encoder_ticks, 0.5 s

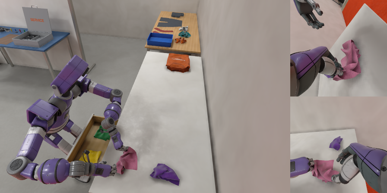R joints 95 77 -61 97 -74 52 -149, 544 -296 981, -5 64 -77, 99 -5 -11, 45, tips 15 17 124, 21 77 125, 4 77 125, -12 77 122. L joints 105 10 -85 94 34 -67 17, 565 -121 889, 47 23 -85, -45 89 0, 0, tips 16 -43 126, 22 -53 126, 3 -45 125, -12 -47 122. Torso joints 374. Base. Camera 864 -721 1956, -19 73 -66, 96 27 2
3131,2923,1359,3153,1204,2643,352,45,15,17,124,21,77,125,4,77,125,-12,77,122,3240,2157,1081,3120,2438,1281,2237,0,16,-43,126,22,-53,126,3,-45,125,-12,-47,122,374,0,0,2048

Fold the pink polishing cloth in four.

3121,2925,1366,3131,1243,2644,321,45,15,17,124,21,77,125,4,77,125,-12,77,122,3266,2178,1120,3141,2486,1266,2223,0,20,-84,104,18,-27,114,6,-36,119,-12,-47,122,374,0,0,2048
